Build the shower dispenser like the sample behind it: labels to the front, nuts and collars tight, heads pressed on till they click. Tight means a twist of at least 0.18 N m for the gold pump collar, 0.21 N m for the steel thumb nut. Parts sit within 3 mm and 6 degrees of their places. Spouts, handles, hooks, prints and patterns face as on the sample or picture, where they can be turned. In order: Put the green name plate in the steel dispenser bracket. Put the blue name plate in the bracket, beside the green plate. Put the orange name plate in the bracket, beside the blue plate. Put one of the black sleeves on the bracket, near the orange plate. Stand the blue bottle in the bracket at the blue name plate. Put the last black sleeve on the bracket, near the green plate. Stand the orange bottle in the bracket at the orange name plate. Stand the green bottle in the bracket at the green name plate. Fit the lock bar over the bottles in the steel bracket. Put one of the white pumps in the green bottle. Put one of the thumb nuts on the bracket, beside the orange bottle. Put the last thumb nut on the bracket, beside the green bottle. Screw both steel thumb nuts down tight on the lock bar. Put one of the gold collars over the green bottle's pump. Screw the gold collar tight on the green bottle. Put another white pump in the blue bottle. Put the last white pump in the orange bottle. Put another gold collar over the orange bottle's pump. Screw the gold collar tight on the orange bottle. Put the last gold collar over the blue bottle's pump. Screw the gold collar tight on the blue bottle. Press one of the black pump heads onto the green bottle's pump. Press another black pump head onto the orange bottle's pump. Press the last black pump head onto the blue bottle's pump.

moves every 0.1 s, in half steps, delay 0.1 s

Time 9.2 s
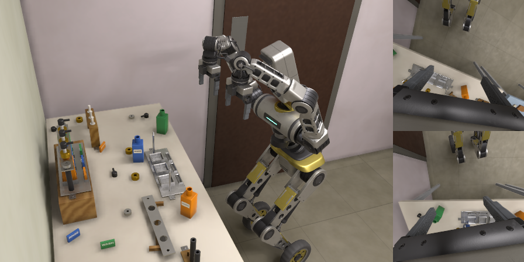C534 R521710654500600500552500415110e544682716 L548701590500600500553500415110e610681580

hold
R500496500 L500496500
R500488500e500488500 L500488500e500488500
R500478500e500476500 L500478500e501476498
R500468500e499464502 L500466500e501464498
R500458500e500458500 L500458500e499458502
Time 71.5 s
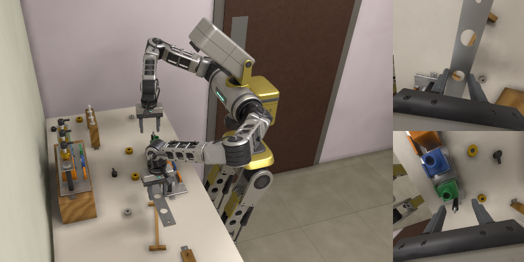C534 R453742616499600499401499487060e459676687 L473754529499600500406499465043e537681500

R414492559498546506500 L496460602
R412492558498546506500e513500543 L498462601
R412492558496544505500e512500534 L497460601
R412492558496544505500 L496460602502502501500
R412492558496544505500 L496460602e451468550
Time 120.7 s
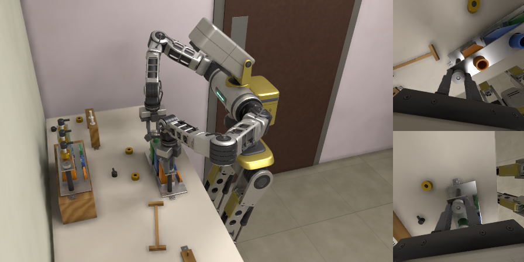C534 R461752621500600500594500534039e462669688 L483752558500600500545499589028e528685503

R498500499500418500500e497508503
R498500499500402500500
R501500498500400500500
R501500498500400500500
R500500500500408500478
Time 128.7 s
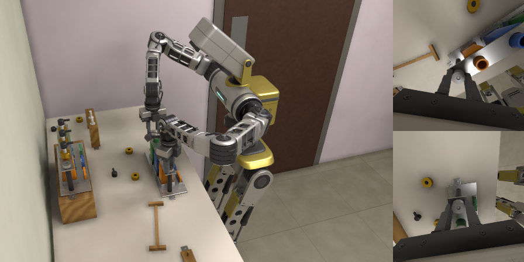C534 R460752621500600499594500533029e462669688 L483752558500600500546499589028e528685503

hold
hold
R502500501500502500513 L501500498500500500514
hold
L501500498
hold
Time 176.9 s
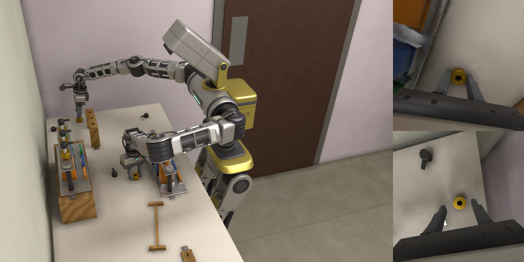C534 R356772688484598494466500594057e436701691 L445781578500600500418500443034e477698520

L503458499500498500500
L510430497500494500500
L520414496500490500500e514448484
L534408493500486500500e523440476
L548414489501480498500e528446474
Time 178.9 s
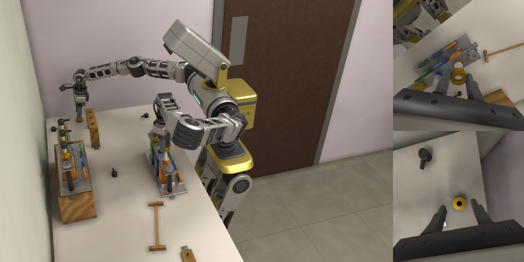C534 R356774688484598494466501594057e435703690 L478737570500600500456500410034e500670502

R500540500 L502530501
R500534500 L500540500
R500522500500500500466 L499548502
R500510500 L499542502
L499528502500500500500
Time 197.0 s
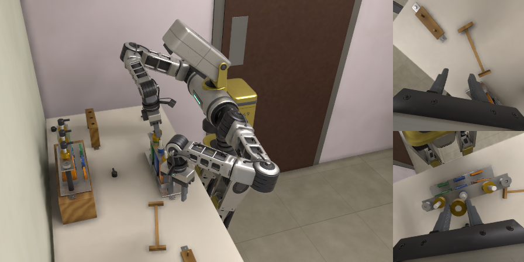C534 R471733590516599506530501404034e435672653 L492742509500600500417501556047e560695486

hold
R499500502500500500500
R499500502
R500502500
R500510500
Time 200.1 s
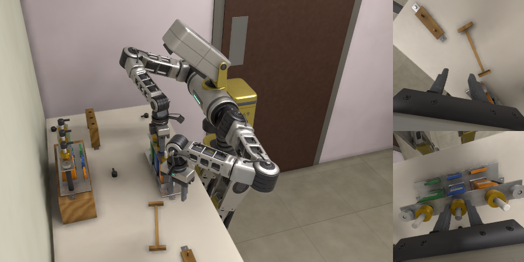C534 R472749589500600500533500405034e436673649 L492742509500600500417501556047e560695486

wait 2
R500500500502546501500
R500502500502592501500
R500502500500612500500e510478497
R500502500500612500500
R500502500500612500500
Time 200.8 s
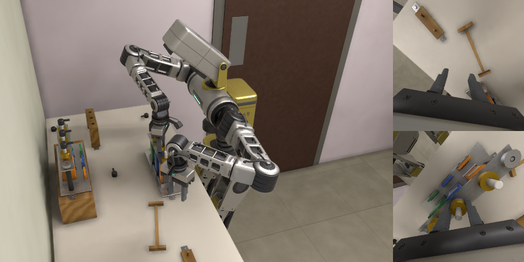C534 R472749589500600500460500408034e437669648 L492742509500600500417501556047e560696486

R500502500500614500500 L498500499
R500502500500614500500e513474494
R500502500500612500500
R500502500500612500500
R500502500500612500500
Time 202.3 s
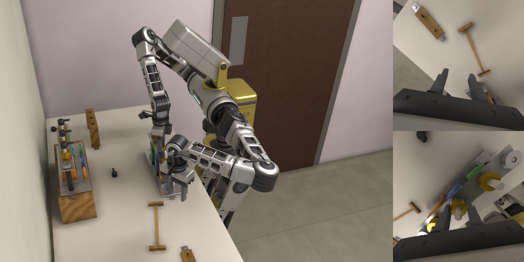C534 R471749589500600500539500592034e454647641 L492742509500600500417501556047e560695486

R501500498500560500500
R500500500500504500500
R499500502500448500500
R499500502500412500500
R500500500500396500500
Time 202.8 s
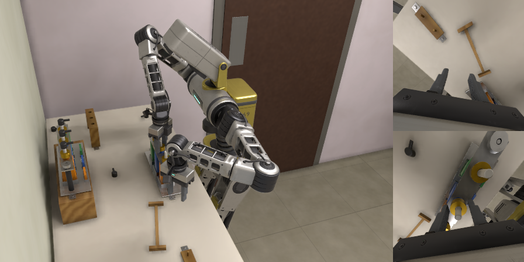C534 R472749589500600500531500595045e453648641 L492742509500600500417501556047e560695486

R501500498500394500500
R500500500500394500500
R498500499500394500500e475528512
R500500500500392500500
R500500500500392500500
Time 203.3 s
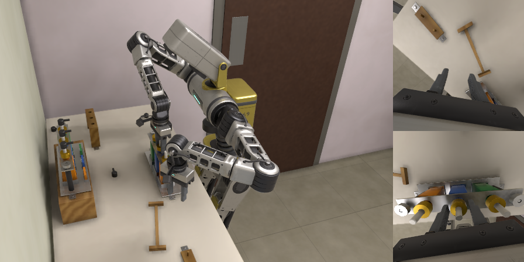C534 R472749589500600500437500578045e445656644 L492742509500600500417501556047e560696486

R500500500500394500500
R500500500500394500500e480526510
R500500500501394498500
R500502500501394498500
R500502500500392500500e488522504
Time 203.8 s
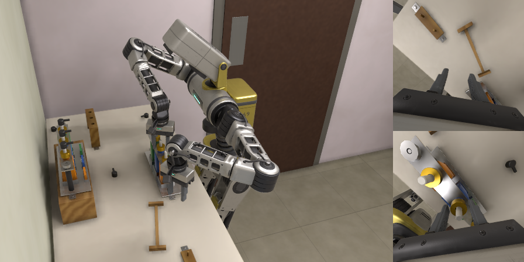C534 R471749589500600500400500491045e440664647 L492742509500600500417501556047e560695486

R500500500500392500500
R500498500500394500500
R500500500500394500500
R500500500500394500500e490520503
R500500500500394500500
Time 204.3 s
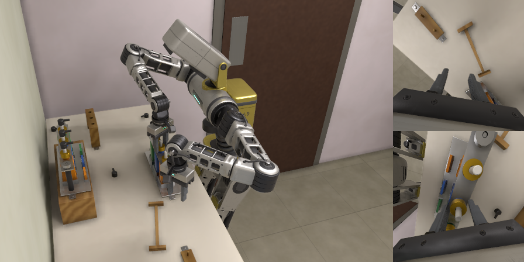C534 R471749589500600500453500412045e437670648 L492742509500600500417501556047e560695486

R500500500500392500500e492516504
R500502500500392500500
R500500500500394500500
R500500500500394500500
R500500500500392500500e497510501
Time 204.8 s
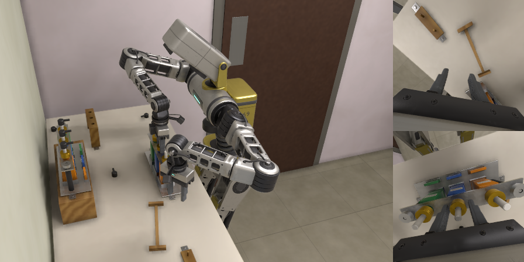C534 R471749589500600500548500412045e435675649 L492742509500600500417501556047e560695486

R500500500500402500478
R500500500500446500500
R500500500500498500500
R500500500502550501500
R500502500502588501500
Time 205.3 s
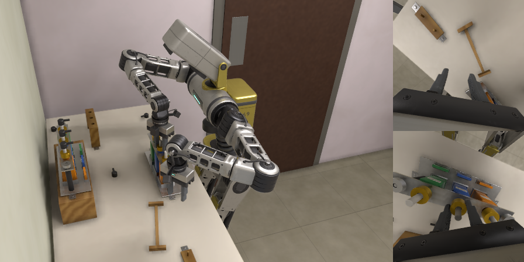C534 R471749589500600500571500429034e435676649 L492742509500600500417501556047e560695486

R500502500500604500500
R500502500500606500500e508478496
R500502500500606500500
R500502500500608500500
R500502500498608499500
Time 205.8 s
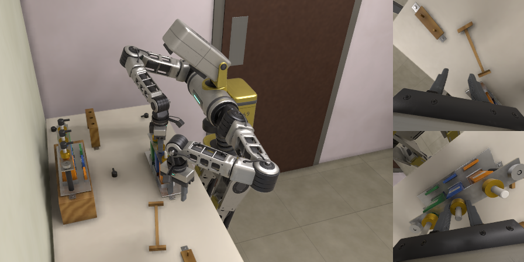C534 R471749589499600500481500402034e437671648 L492742509500600500417501556047e560695486

R500502500498608499500
R501502498500606500500e510476497
R501502498500606500500
R501502498498608499500
R501502498498608499500
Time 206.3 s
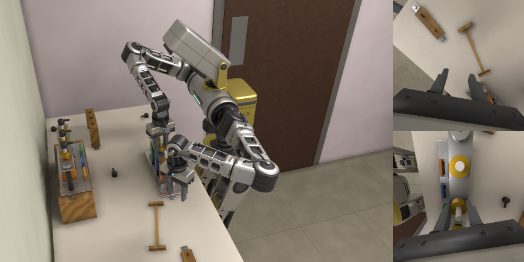C534 R471749589500600500408500462034e439666647 L492742509500600500417501556047e560695486

R500502500498606499500e515474495
R501502498500606500500
R501502498500608500500
R501502498500608500500
R500502500498606499500
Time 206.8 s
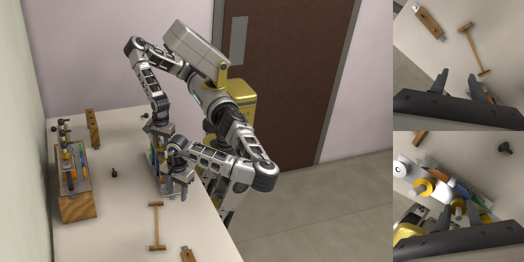C534 R472749589500600501418499557034e443659645 L492742509500600499417501556047e560695486

R500502500498606499500e522470493
R501502498500608500500
R501502498500608500500
R501502498500606500500
R498502499498606499500
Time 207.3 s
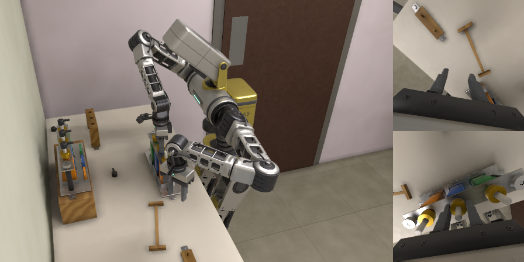C534 R472750589500600501502499600034e450651642 L492742509500600499417501556047e560695486

R498502499498606499500
R500502500500600500500
R499502497500564500500
hold
hold
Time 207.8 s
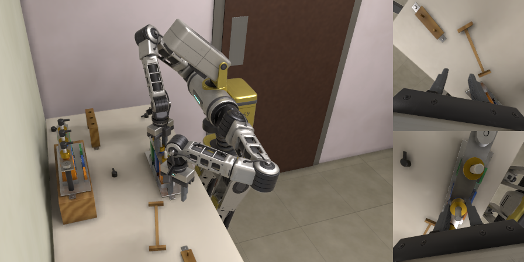C534 R472750589500600500564500577034e456646640 L492742509500600500417501556047e560695486

R500502500
R500500500500500500500
hold
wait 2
R500500500500490500511
R500500500499478502500
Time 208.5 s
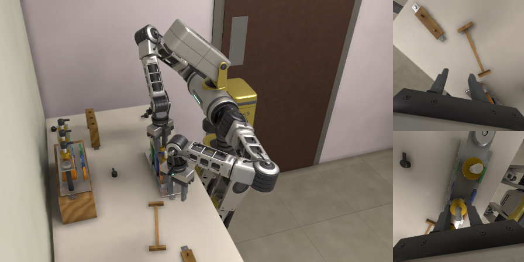C534 R471750589500600500562499578042e455646640 L492742509500600500417501556047e560695486

R500500500499444502500
R500500500500412500500
R500500500500396500500
R500500500500394500500
R500500500500394500500
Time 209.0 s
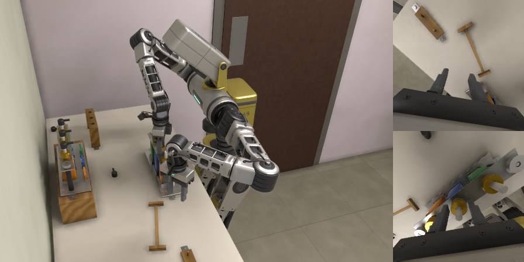C534 R472750589500600500491500600045e448652643 L492742509500600500417501556047e560695486

R500500500500394500500
R500500500500394500500
R500500500500394500500
R500500500500392500500
R500502500500392500500e485522505
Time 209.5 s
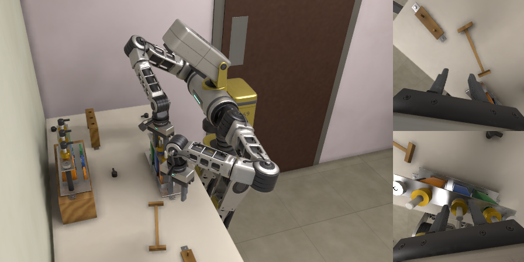C534 R472749589500600500412500548045e442661646 L492742509500600500417501556047e560695486

R500502500500394500500
R500500500500394500500
R500500500500394500500
R500500500500394500500
R500500500500392500500e492516504
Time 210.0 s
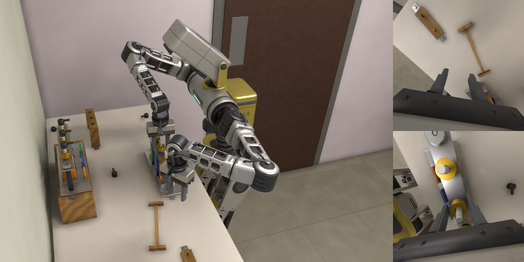C534 R472750589500600500412500453045e438668647 L492742509500600500417501556047e560695486

R500500500500392500500
R502500501500394500500
R500500500500394500500
R500500500500394500500
R500500500500394500500
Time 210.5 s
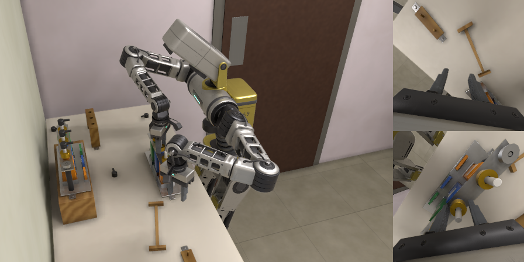C534 R472750589500600500491500400045e436673648 L492742509500600500417501556047e560695486

R500500500500392500500e496512501
R500500500500392500500
R500500500500394500500
R500500500500402500478
R500500500500444500500
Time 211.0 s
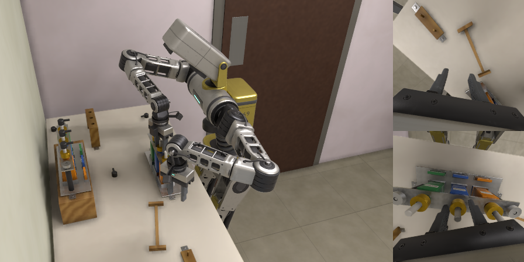C534 R472749589500600500577500436034e434677649 L492742509500600500417501556047e560695486

R500502500502496501500
R500502500502550501500
R500502500500588500500e508480496
R499502502500606500500
R499502502500608500500 L500500500
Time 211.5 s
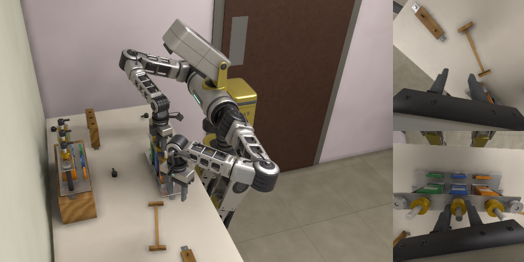C534 R472750589500600500539499408033e435675649 L492742509500600500417501556047e560695486

R500502500502606501500
R500502500502606501500
R500502500500608500500e508480496
R500502500501608498500
R500502500501608498500
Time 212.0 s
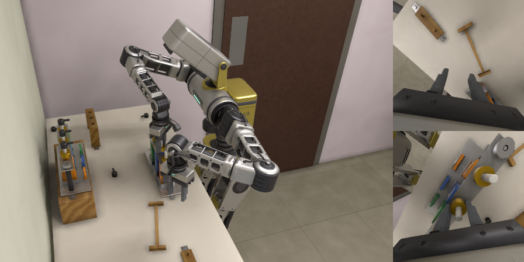C534 R471750589500600500445500417033e437670648 L492742509500600499417501556047e560695486

R500502500500606500500e510478495
R502502501500606500500
R500502500500608500500
R500502500500608500500
R500502500501606498500e515476495
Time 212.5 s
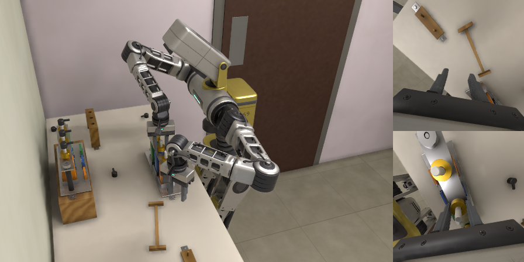C534 R472750589499600500400499501033e440665646 L492742509500600500417501556047e560695486

R500502500498606499500
R500502500498608499500
R501502498500608500500
R501502498500606500500
R501502498500606500500e520470490
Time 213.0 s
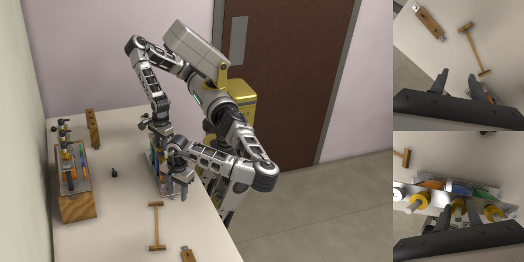C534 R472750589500600501445499584033e444658644 L492742509500600500417501556047e560695486

R500502500498608499500
R500502500498608499500
R501502498498606499500
R501500498500610500500
R498500499500606500500
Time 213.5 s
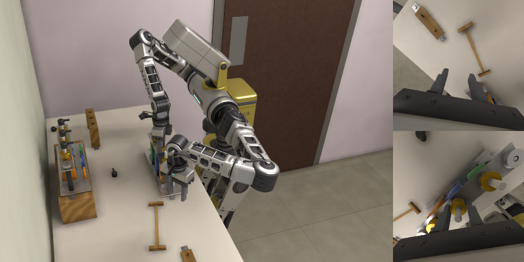C534 R472750589500600500538500592034e451650641 L492742509500600500417501556047e560695486

R498500499500568500500
hold
hold
hold
R500500500500504500513
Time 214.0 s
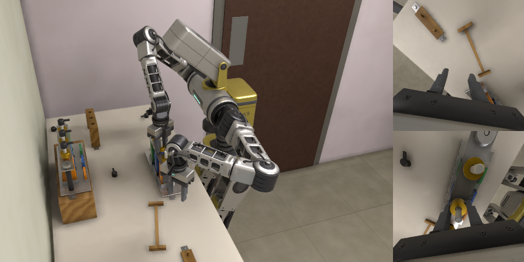C534 R472750589500600500563500578034e454647640 L492742509500600500417501556047e560695486

hold
R500500500
hold
R500488500
R500466500
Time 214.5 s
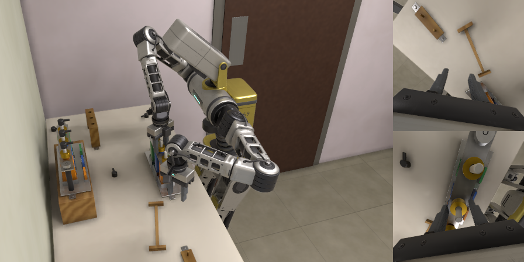C534 R472749589500600500564500577047e454647641 L492742509500600500417501556047e560695486

R500438500500498500500
R499414502
R492410518500494500500
R480424546500484500500
R471458570500474500500
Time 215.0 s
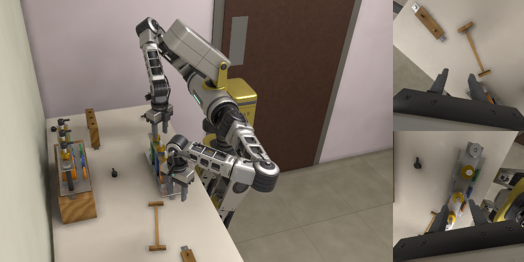C534 R470729594500600500560500580047e455641657 L492742509500600500417501556047e560695486

R464500585500468500500
R461528592502466501500
R461538594503464499500
R461538592500464500500
R461540592500466500500e499546599
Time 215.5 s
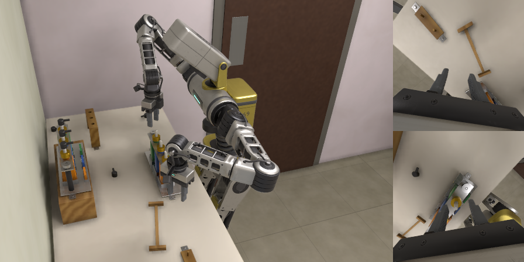C534 R459734618500600499531500595047e450650684 L492742509500600500417501556047e560695486

R461538592502466501500e502560602
R462538591502466501500e502592611
R462540591500466500500e514614617
R463540593500466500500e535620612
R468538597501466503500e558608601
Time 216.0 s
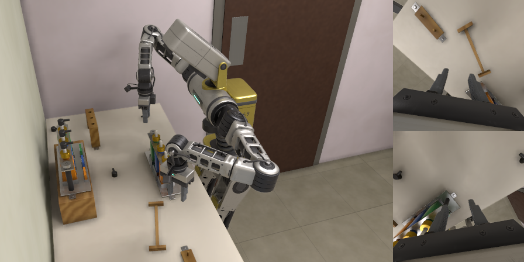C534 R450745643501600499500501600047e454675714 L492742509500600500417501556047e560695486

R475536597501466503500e575596588
R480538599502466501500
R486538601502466501500
R490536602502466501500
R494536602502466501500
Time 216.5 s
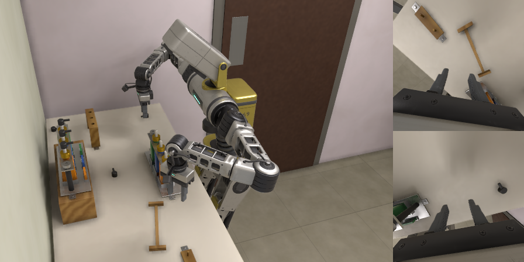C534 R445755669501600499469501595047e479699733 L492742509500600500417501556047e560695486

R496536602502466501500
R496538602502466501500
R496536602502466501500
R497536601499466502500e580524500
R498538584499472502500e559522495
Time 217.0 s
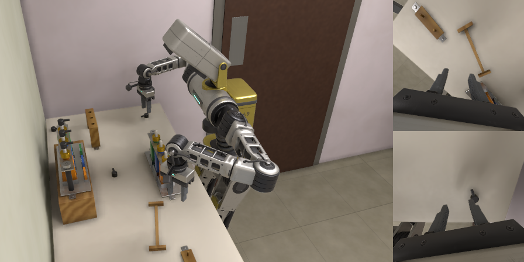C534 R445765696500600499441501581047e504710737 L492742509500600500417501556047e560695486

R497540556502482501500
R497532527502490501500
R499516510
hold
hold
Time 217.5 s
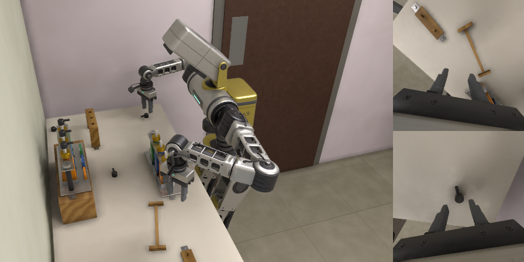C534 R444772704500600500434500575047e509712736 L492742509500600500417501556047e560695486

hold
R494510498
R491522497
R492534497500498500500
R494540498e480480504
R498534499e480474504
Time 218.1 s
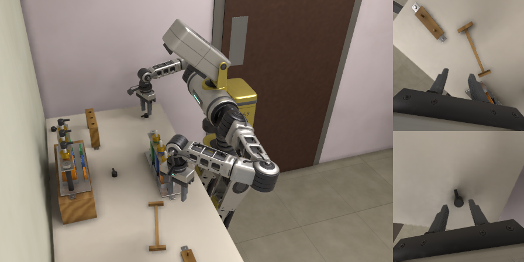C534 R443777704500600500433500575047e505709737 L492742509500600500417501556047e560695486

R498522499e487484502
Re494496500
R500502500
hold
R500500500500500500465
